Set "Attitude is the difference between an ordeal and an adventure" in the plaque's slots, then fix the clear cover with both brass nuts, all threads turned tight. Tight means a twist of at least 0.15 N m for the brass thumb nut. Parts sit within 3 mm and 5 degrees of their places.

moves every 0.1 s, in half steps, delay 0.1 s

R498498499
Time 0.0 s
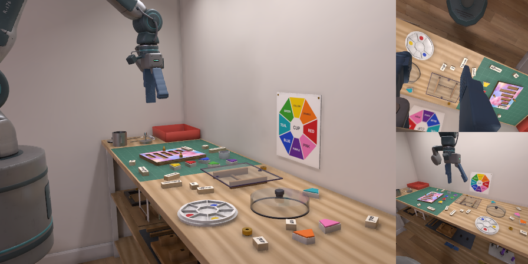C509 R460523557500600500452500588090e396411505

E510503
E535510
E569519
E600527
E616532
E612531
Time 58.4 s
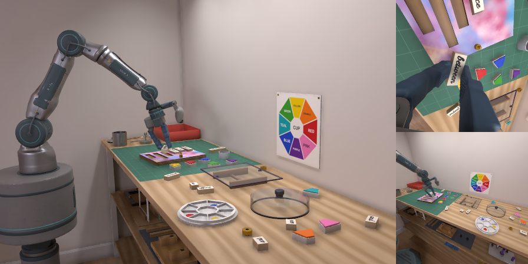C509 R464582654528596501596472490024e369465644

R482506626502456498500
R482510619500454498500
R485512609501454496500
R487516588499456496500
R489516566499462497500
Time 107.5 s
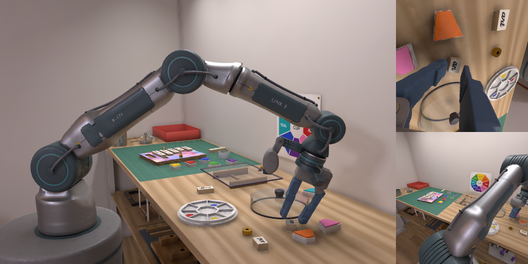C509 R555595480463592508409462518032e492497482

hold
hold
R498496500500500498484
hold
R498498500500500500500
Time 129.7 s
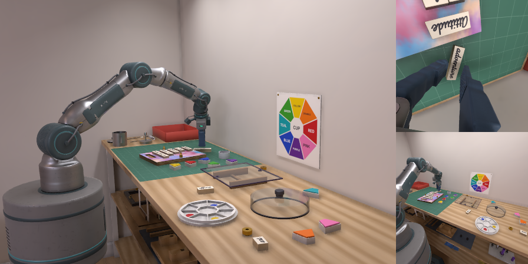C509 R502589717500593538502462593030e435499632

hold
hold
R500498496
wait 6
R498504504
R498512510
R498526510
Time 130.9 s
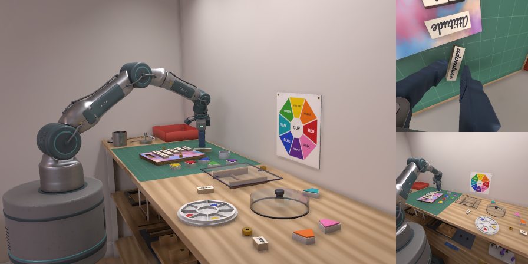C509 R502590718500593538502462593030e435499632

R500532506
R500528500
R498518498
R498506496
hold
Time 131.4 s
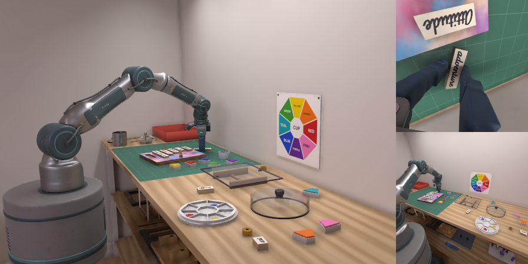C509 R502597719500593538502462593030e436503634

hold
R500496496500498502485
hold
R500498498500500500500
hold
hold
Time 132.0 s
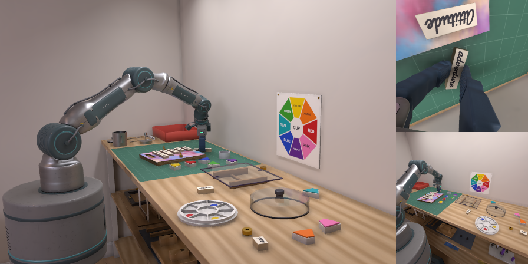C509 R502597719499593538502462593024e437504634

hold
R498486498
R496470496500502500500
R488450490500512498500
R476442482498522498500
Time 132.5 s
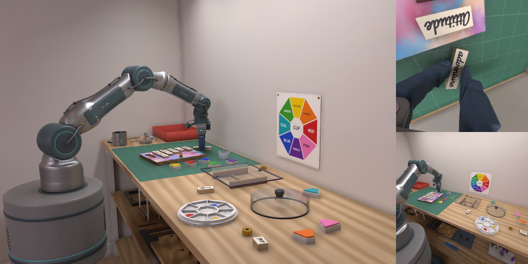C509 R501594719500593538503462593024e436502634

R458446471498530498500
R444460461496532498500
R430472454496534498500
R424476449496534501500
R414480445498534500500
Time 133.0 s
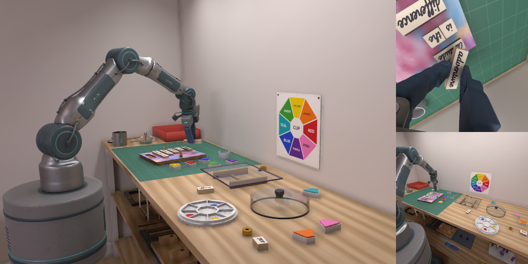C509 R488584711512593534528464589024e423484627

R408486441496536501500
R401490437496538501500
R397494433495538502500
R396498431495540503500
R399504434495540503500
